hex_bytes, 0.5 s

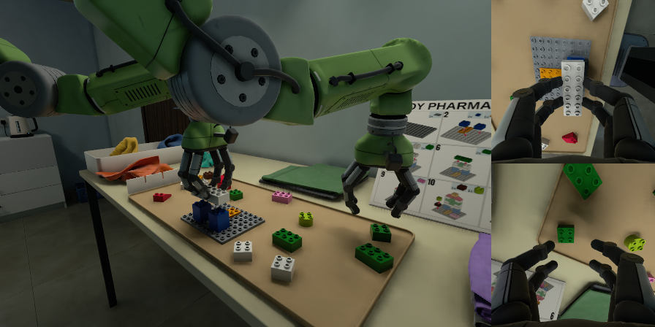R 251 203 448, 3 99 14, -96 -1 27, 54, tips 18 -35 147, 18 35 147, -18 34 147, -18 -35 147. L -87 178 498, 0 100 0, -69 0 -72, 24, tips 18 19 145, 18 -21 146, -18 -20 146, -18 20 145. Base. Camera 1031, -1 24 97, 100 3 0

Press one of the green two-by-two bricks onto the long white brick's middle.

7F576F87681780F86D92580080080080080080080080080080080080082080F8957FE7ED84FEC3800800800800800800800800800800800800800800800
